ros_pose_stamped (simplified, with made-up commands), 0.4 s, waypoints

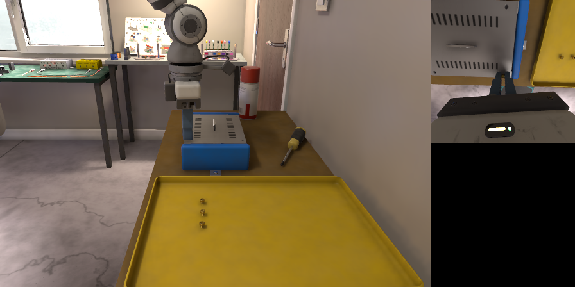R 499 348 75, 0 0 -100, 47 -88 0, 7. Camera 754 -218 332, -29 86 -41, 95 32 2
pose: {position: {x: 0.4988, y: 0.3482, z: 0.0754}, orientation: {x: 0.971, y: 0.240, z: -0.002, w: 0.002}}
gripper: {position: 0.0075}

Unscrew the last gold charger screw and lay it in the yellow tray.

pose: {position: {x: 0.5029, y: 0.3423, z: 0.1010}, orientation: {x: 0.989, y: 0.148, z: -0.002, w: 0.001}}
gripper: {position: 0.0000}
